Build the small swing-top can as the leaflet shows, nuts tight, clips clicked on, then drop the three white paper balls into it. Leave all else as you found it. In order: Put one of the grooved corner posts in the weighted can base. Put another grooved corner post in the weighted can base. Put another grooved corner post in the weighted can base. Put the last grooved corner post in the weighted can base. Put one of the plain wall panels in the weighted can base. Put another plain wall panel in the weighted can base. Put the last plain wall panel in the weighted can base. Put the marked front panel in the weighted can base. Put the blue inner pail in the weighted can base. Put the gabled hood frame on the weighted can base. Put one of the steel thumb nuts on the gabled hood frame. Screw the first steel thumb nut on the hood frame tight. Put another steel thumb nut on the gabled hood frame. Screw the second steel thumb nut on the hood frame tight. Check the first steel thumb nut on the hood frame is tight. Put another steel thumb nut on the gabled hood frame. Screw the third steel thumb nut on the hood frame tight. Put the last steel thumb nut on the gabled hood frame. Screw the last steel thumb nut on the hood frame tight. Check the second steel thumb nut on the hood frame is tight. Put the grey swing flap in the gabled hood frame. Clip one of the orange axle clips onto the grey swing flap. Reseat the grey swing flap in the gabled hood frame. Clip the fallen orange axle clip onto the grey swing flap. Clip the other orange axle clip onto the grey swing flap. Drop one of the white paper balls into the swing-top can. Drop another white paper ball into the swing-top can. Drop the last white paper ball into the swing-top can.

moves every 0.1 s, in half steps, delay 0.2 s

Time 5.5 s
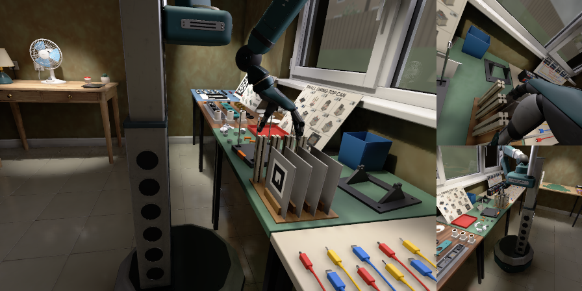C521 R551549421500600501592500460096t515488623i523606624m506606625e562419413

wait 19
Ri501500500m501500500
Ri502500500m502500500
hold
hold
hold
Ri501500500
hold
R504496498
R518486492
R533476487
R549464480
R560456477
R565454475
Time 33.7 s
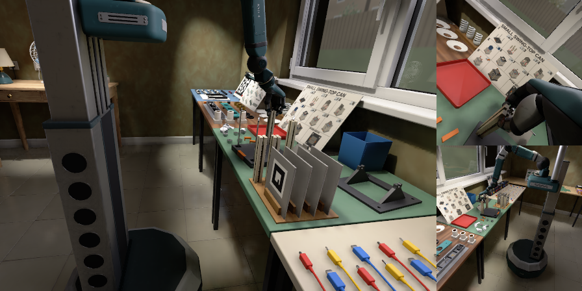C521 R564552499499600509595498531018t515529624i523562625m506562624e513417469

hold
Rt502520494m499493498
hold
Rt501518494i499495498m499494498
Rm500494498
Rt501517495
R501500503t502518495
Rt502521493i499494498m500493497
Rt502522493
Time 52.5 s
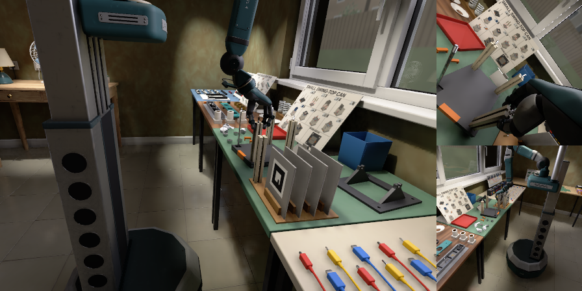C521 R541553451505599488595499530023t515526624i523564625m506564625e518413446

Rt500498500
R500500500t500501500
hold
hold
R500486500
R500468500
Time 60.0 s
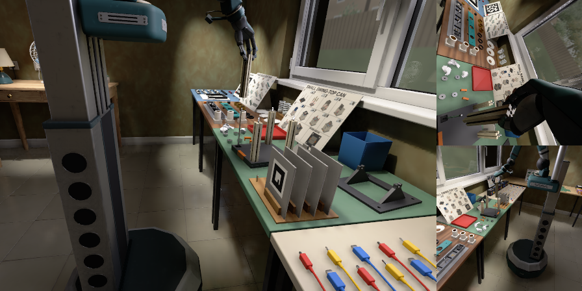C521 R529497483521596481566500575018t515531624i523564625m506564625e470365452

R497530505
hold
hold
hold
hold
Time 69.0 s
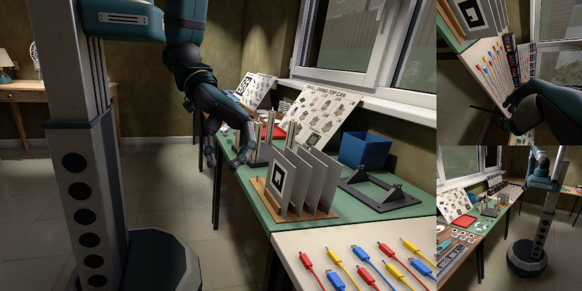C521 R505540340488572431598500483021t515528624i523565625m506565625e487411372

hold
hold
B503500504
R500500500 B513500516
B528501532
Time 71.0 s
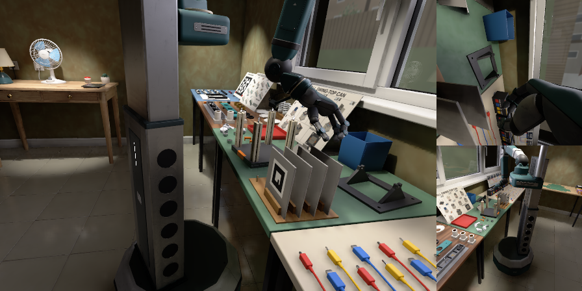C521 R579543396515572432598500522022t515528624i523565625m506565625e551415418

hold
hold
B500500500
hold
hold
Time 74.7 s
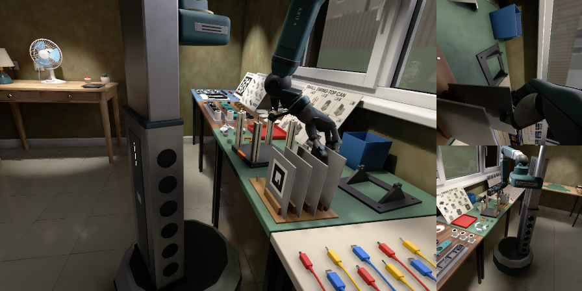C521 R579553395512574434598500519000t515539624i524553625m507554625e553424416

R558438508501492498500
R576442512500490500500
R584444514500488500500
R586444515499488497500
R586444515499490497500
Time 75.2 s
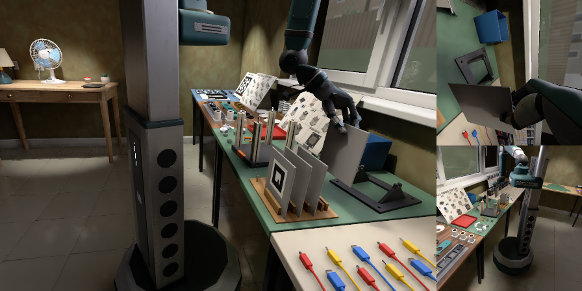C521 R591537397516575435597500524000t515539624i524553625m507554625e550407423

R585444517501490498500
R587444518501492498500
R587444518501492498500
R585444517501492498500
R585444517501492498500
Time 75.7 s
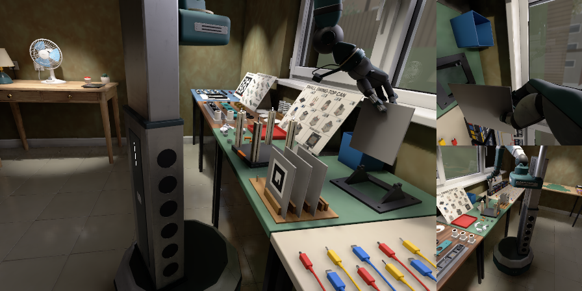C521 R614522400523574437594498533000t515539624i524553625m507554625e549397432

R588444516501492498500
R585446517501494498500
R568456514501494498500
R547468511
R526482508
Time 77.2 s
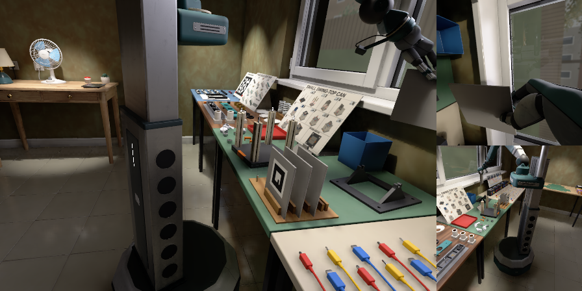C521 R644502411532574441590497544000t515539624i524553625m507554625e547394440

B476499548
B473499553
B471498559
B468498565
R499498502 B466498568
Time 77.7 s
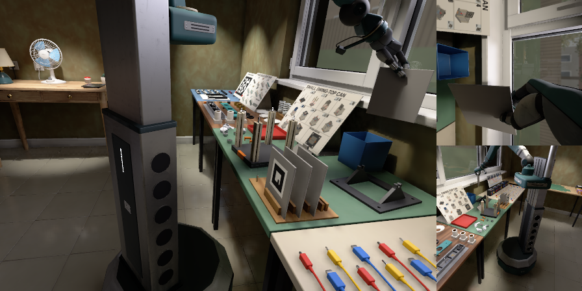C521 R639502433541574447581497558000t515539624i524553625m507554625e538394446

B464497571
R500498500500500500500 B462497576
R499500502 B460497577
B459497579
Rm499494497 B459497582
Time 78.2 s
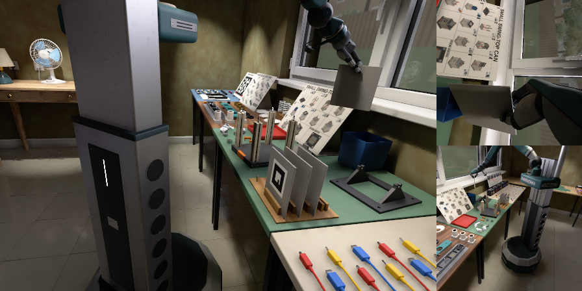C521 R623502466554574460563497578000t515539624i524553625m507554625e523394452

B458496583
B458496583
B458496581
B459497580
B459497579
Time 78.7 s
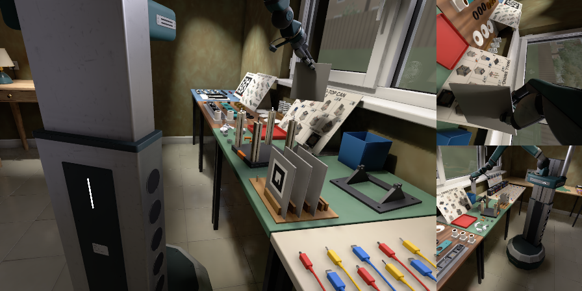C521 R593502498563574479535497594000t515539624i524553625m506554625e503394454

B460497579
B462497576
B464497572
B466497567
B468497563
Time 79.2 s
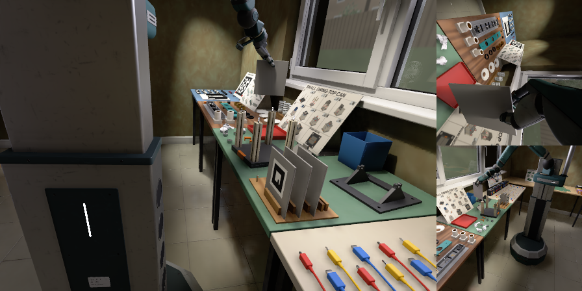C521 R557502518567574499506496600000t515539624i524553625m506554625e484394449

B470498557
R500500500 B473498552
B476498548
R502500501 B479498542
B482498534
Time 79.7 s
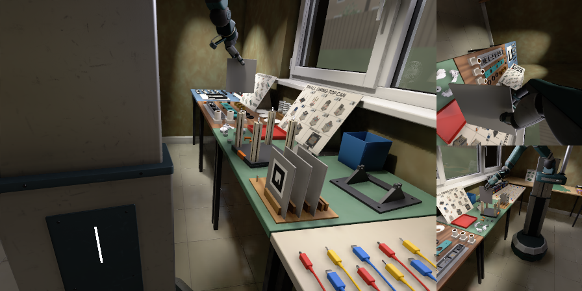C521 R528502526565574513484497599000t515539624i524553625m506554625e471394441

B485499528
B489499522
R500500500 B493499516
R500500500 B496499509
B496499504
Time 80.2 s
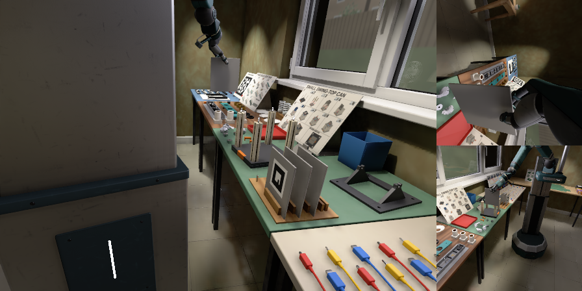C521 R509502527563574523470497595000t515539624i524553625m506554625e465394436

B489499502
B477499501
B464499497
B454500493
B446500492
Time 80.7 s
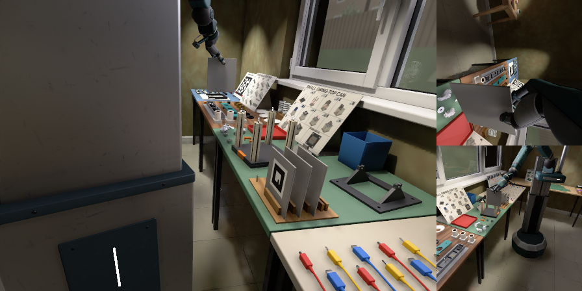C521 R507503524562574524467497594000t515539624i524553625m506554625e466394431

B440500493
B437500494
B436501493
B438501493
B443501495
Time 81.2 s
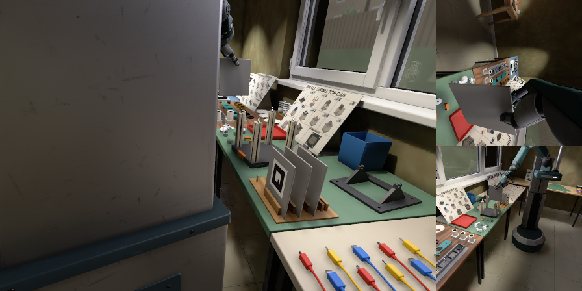C521 R521502497562574524467497594000t515539624i524553625m506554625e480394405

R499500502 B451501497
B460501497
B471501498
B483501498
hold
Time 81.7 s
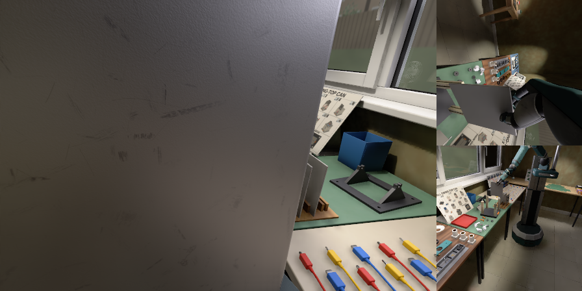C521 R537502470562574524468496595000t515539624i524553625m506554625e494394379

hold
hold
hold
hold
hold
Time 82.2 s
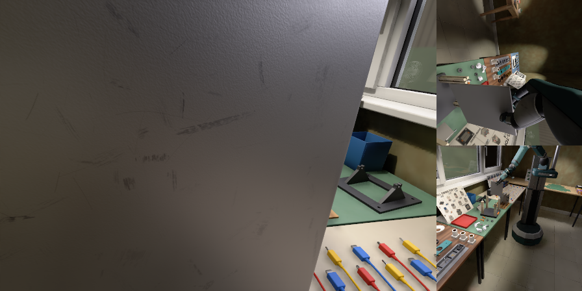C521 R540503467563574523469497595000t515539624i524553625m506554625e497394375

hold
hold
hold
B500500500
hold
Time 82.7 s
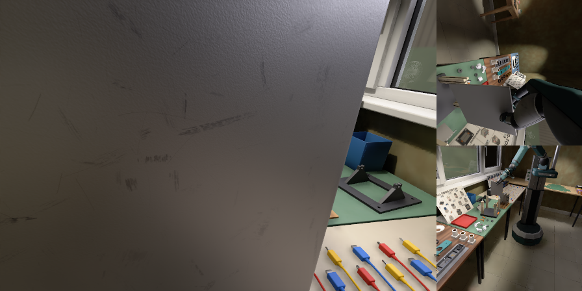C521 R539502467563574523469497595000t515539624i524553625m506554625e497394375

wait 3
R504502521
R508504546501498498500
R510506571502496497500
R514508584502496497500
R514514584504496498500
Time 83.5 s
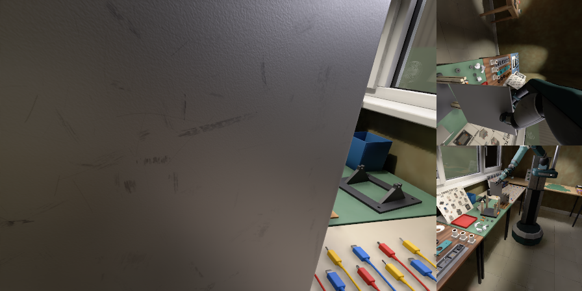C521 R540503472563574524468496595000t515539624i524553625m506554625e497397377

R510520575504496498500
R503528546
R498534520
R497538505
R497536501
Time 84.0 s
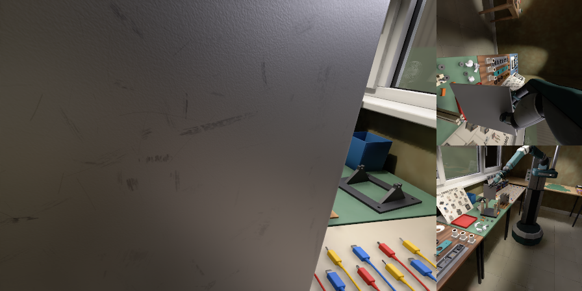C521 R544508491563573527465496594000t515539624i524553625m506553625e499414385

R500522500
R498508499
hold
hold
hold
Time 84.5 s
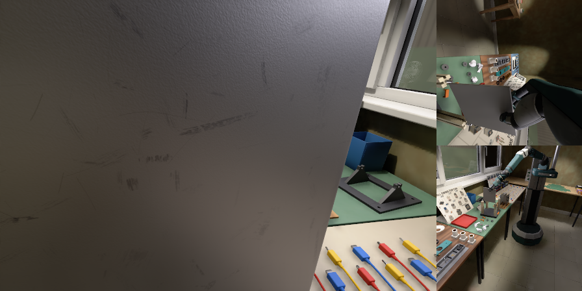C521 R544515492563572527465495594000t515539624i524553625m506553625e499420387

hold
hold
R500498500501498498500
R500500500500498496500
R500506500
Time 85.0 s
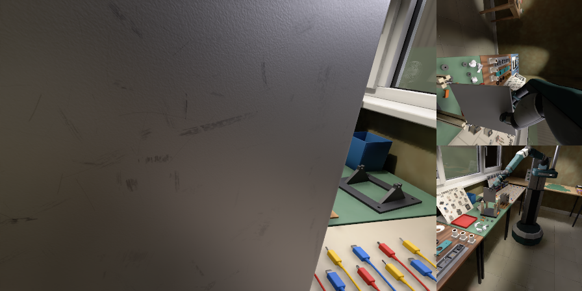C521 R544515492563572528465495593000t515539624i524553625m506553625e499420387

R498514499
R498520499
R500524500
R500516500
hold
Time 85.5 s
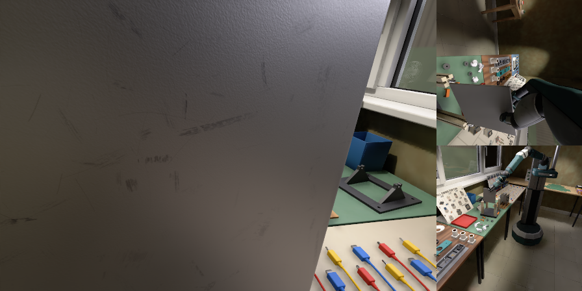C521 R543518492564571528464496593000t515539624i524553625m506553625e499422388

hold
Rt500511496
hold
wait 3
R503520502500502504500
R508542502498506508500
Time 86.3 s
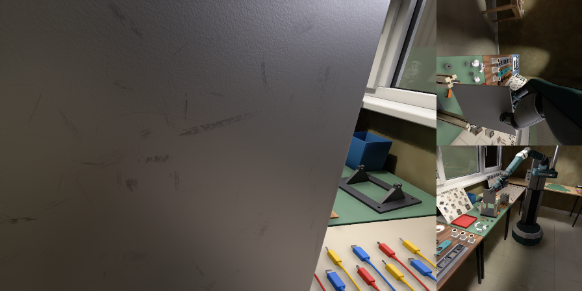C521 R543520492564571528464496593000t515539624i524553625m506553625e499424388

R510554503497506510500
R507554504498506508500
R503558502
R500560500
R497564501500500500500
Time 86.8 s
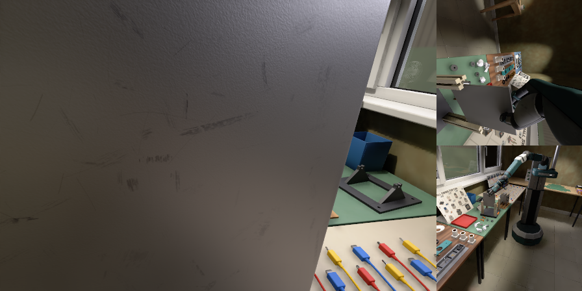C521 R545531492561576524468496595000t515539624i524553625m506553625e501434389

R499564502
R498562499
R498558499
R498544499
R498528499
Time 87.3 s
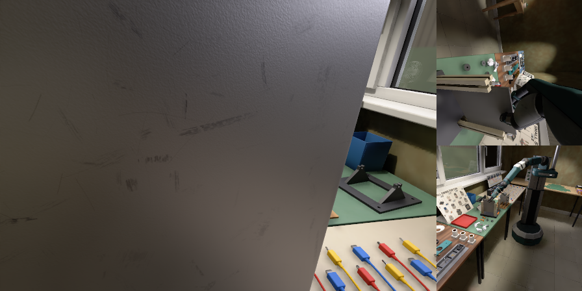C521 R545546493561576524468496595000t515539624i524553625m506553625e501452389

R499514502
hold
hold
Rt500509497i499496498m500496498
Rt500503499i500499499m500499499
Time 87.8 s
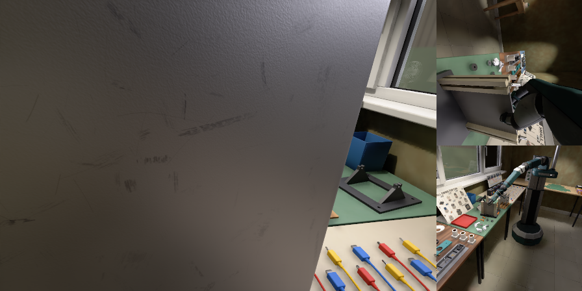C521 R545555493561576524468495595000t515539624i524553625m506553625e500461388

Rt500499500i500501500m500501500
Rt500497500i500503500m500503500
Rt500495500i500505500m500505500
Rt501489500i500512500m500511500
Rt501492500m500509501
Ri500507501
Rt500499500
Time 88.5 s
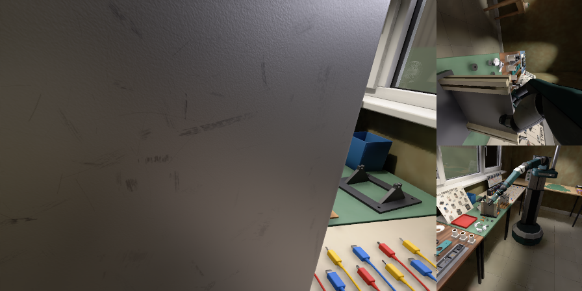C521 R545555493561576524468496595007t514535624i524556625m506557624e500461388

hold
hold
hold
R500486500
R500470500
R501454498
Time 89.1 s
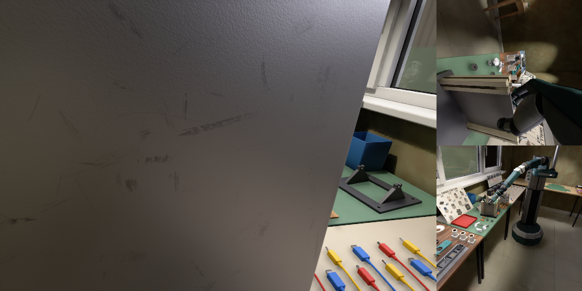C521 R545555492561576524468496595022t515528624i524565626m506565625e500461388

R502446492501502503500
R506450473501510510500
R514462452502518517500
R517476438504522521500
R520490430505524524500
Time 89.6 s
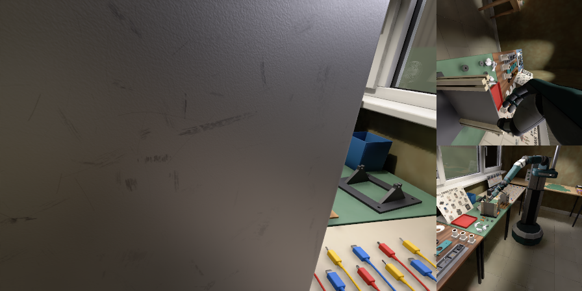C521 R546543489558578522473493596022t515528624i524565626m506565625e501444389

R520496430505526524500
R521496431505526524500
R521496431505528524500
R521496431505528524500
R521496431506528522500
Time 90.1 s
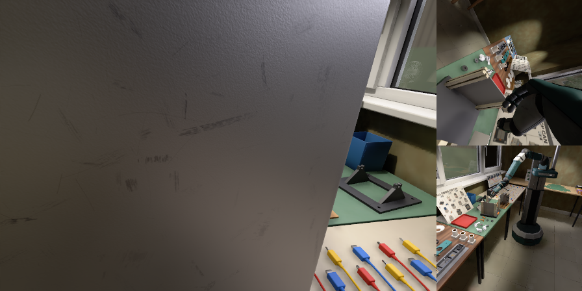C521 R550540470544589514499484599022t515528624i524565626m506565625e506428386

R521496431506528522500
R518496432506528522500
R518496432506528522500
R520496433505528519500
R520496433505528519500
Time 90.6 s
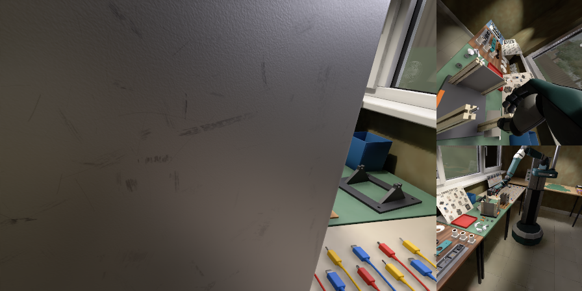C521 R554539451528595511529481594022t515528624i524565626m506565625e512418380

R519498435508528518500
R519498435508528518500
R519498435508530518500
R517498434508530518500
R517498434508530518500
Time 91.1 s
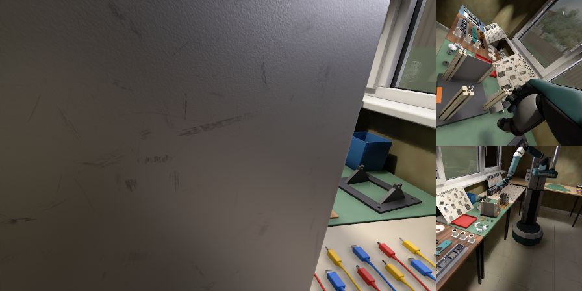C521 R558539434513598512556482581022t515528624i524565626m506565625e517412374

R518496437509530517500
R516498436509530517500
R516498436507530516500
R516498436507530516500
R515498437510530515500
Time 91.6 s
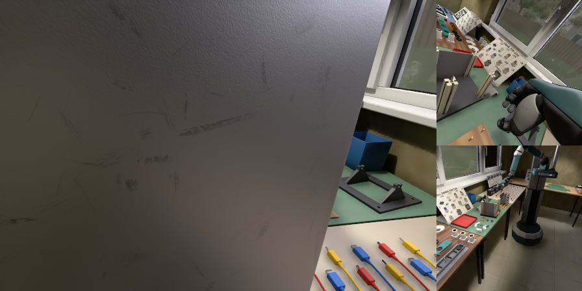C521 R562538417501598519579488560022t515528624i524565626m506565625e522407367

R517498438510530515500
R517498438508530514500
R515502437509530512500
R513512441509530512500
R511532458507522508500
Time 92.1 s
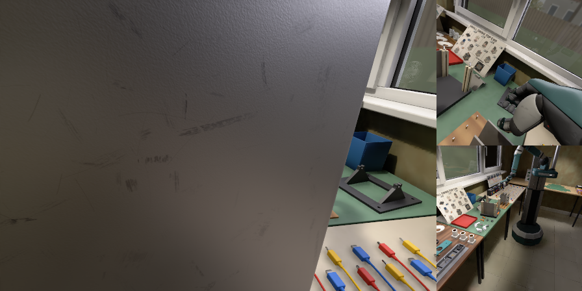C521 R566537400494596529594495534022t515528624i524565626m506565625e527404360

R505548475504512505500
R504544489
R503532495
R501518498
hold
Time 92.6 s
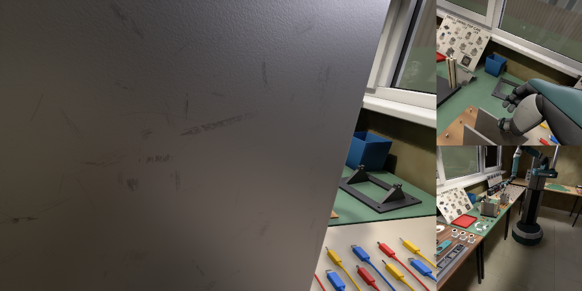C521 R567546393493594535598500521022t515528624i524565626m506565625e533411358

hold
hold
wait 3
R505526496499502502500
R507552492499504502500
R503552495
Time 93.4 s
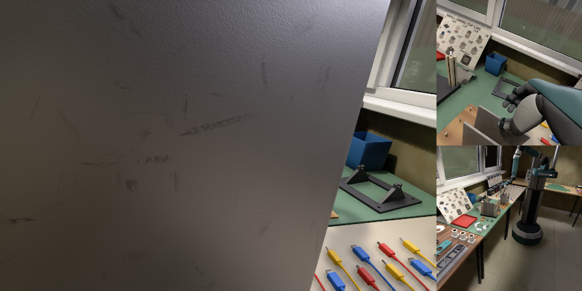C521 R567548393493594534598500521022t515528624i524565626m506565625e534413358

R501538498
R501520498
R499506497
hold
Rt500505500i500494500m500495500
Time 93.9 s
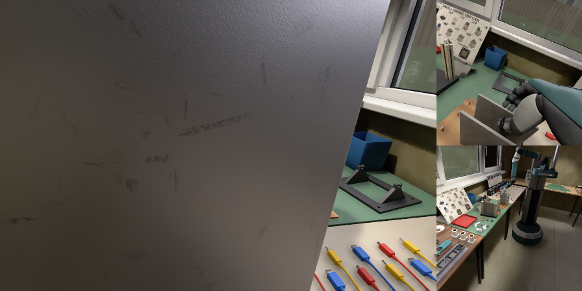C521 R568559392493594534598501519022t515528624i524565626m506565625e537423359

hold
Rt500505500i500493500m500495500
Rt500504500i500493499m500495500
Rt500504500i500493499m500495500
Rt500504500i500494500m500495500
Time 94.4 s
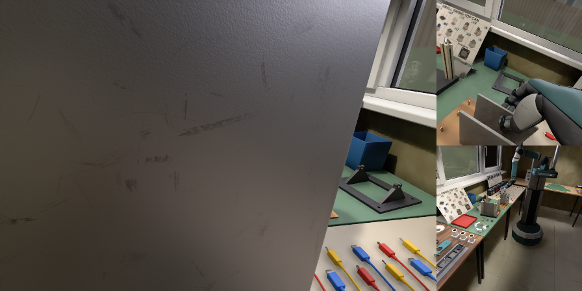C521 R568559391493594534598500519012t515533624i524559626m506560625e537423359

Rt500504500i500495500m500494500
Rt500505500m500495500
Rt500503499i499498499m500499499
R500500500500500500500t501508497i498496498m500498498
Rt501512495i498494497m499496497
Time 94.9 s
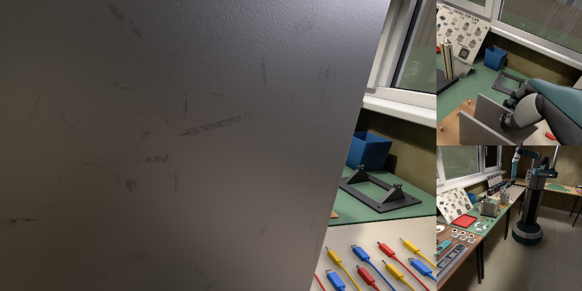C521 R568559391493594534598500519001t515536625i525553626m506553626e537423359

Rt501512495
Rt501512496i498492498m499495498
hold
Ri498492497
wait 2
R500486500
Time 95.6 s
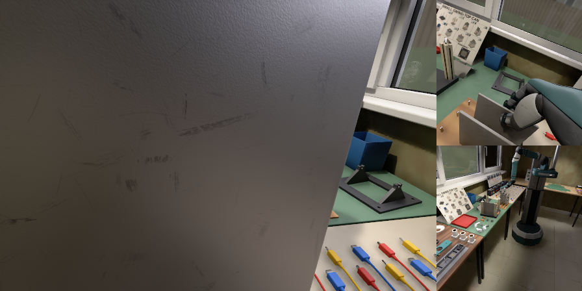C521 R568559391493594534598500519000t515538624i524552626m506552625e537423359

R500470500
R499456502
R501446503
R506440510
R512438523500498500500
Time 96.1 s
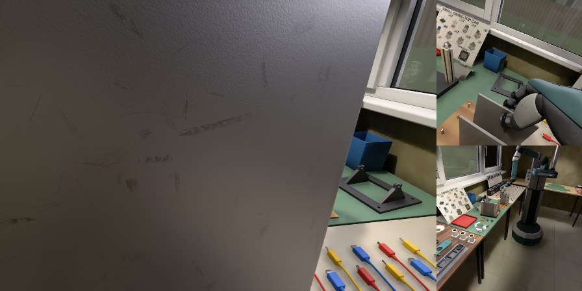C521 R568553391493594534598500519000t515538624i524552625m506552625e536418358

R522438545500494500500
R533440563500492500500
R539440569500494500500
R538440570501494498500
R538440570501494498500
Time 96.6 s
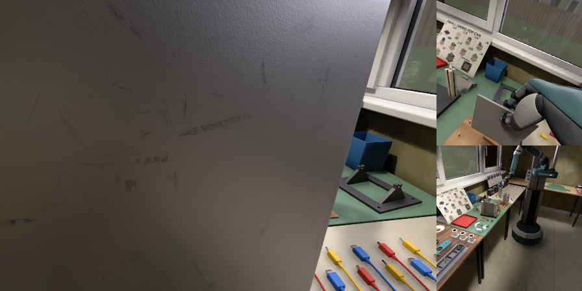C521 R572538399492594534598500522000t515538624i524551625m506552625e530404357

R538440570501494498500
R538442570501494498500
R540442571500494500500
R540440571500494500500
R537442568501494498500
